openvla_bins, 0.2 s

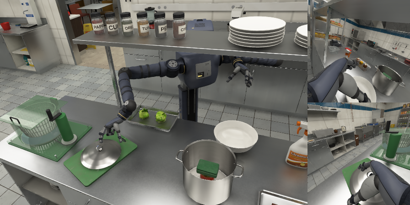R -238 211 1233, 1 99 -16, -100 2 4, 93, tips 15 -7 124, 24 100 126, 6 101 125, -10 40 66, -22 39 60. L 482 -120 1279, -50 83 -23, -65 -19 74, 96, tips 15 12 123, 21 -106 124, 4 -106 125, -13 -107 122, -28 -104 102. Camera 978, -9 -83 -55

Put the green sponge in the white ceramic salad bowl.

160 123 108 128 111 115 247 128 128 128 128 128 128 128 128 128 128 128 128 128 128 128 128 128 128 128 128 128 255 128 128 128 128 128 128 128 128 128 128 128 128 128 128 128
